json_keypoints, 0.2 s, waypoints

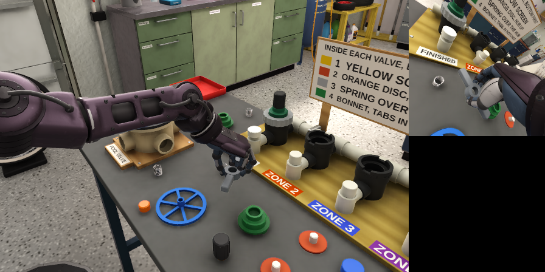R 412 -524 62, 0 1 -100, 70 -72 0, 27, tips 13 19 104, 20 58 105, 5 59 105, -8 34 48, -18 34 44. Base. Camera -16 -810 471, 65 54 -53, 62 -78 -5
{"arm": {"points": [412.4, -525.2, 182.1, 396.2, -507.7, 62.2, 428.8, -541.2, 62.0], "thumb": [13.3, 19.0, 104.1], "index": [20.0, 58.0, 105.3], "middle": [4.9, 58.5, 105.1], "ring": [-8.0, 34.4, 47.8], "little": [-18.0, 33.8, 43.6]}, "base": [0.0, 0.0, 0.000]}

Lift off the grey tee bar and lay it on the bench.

{"arm": {"points": [413.3, -523.0, 149.4, 402.5, -511.8, 29.4, 424.6, -535.2, 29.5], "thumb": [14.8, 36.2, 100.2], "index": [18.9, 49.4, 103.2], "middle": [4.4, 49.9, 101.8], "ring": [-8.1, 34.5, 47.5], "little": [-17.7, 33.9, 43.6]}, "base": [-0.1, -0.2, 0.000]}
